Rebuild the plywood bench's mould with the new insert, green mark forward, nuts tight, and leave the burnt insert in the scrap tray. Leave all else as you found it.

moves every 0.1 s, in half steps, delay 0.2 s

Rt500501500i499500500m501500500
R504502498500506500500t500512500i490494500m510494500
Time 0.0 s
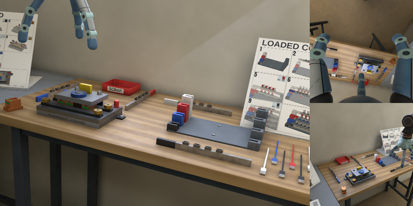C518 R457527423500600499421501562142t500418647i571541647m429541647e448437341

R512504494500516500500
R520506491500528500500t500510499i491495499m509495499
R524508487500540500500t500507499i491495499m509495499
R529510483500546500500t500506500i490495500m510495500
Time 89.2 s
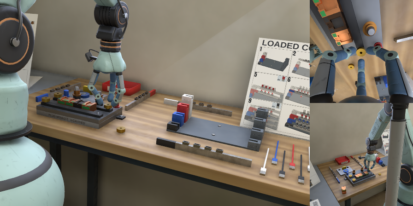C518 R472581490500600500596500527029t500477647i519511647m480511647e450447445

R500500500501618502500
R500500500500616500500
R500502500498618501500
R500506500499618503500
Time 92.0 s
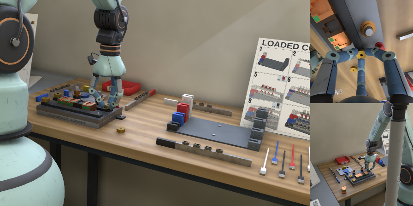C518 R472584490500600500593500538018t500483646i515509646m485508646e451448446

R500500500500390500500i482488489m521491488
R500498500502388499500
R500498500502388499500
R500500500499388498500
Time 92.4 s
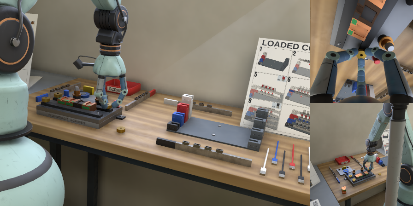C518 R472584490500600500534500594018t500483646i515509646m485508646e451448447

R500500500499390498500
R498498501500390500500
R500498500500390500500
R500500500502390499500
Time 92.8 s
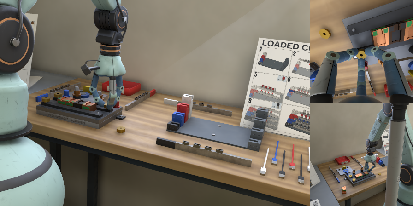C518 R472584490500600500453500588018t500483646i515509646m485509646e451448447

R500500500502390499500
R500498500499390498500
R500500500499390498500
R500500500502390499500
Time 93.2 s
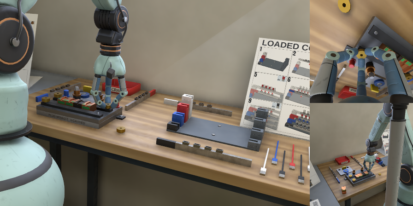C518 R472584490500600501403499525018t500483646i515509646m485509646e451448446

R500498500502390499500
R500500500500398500500
R500500500500436500500
R500500500500476500500
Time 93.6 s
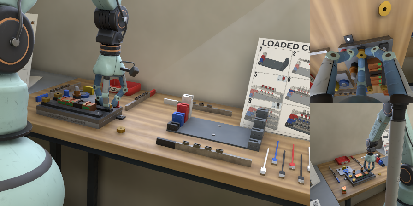C518 R472584490500600501416500446018t500483646i515509646m485509646e451448446

hold
hold
R500496500500504500500t500511495i486491492m516493492
R500492500500516500500t500504499i495497498m506497498
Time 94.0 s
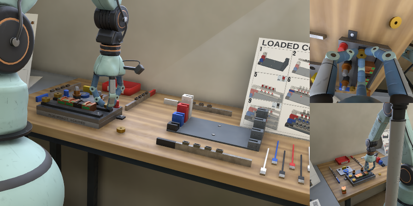C518 R472584490499600500435500424018t500483646i515509646m485509646e451448447

R500486500500556500500t500499500i501501500m499500500
R500484500500596500500t500497500i502502500m497501500
R500490500500616500500i502502499
R500498500498618501500t500497500i503502500m496502500
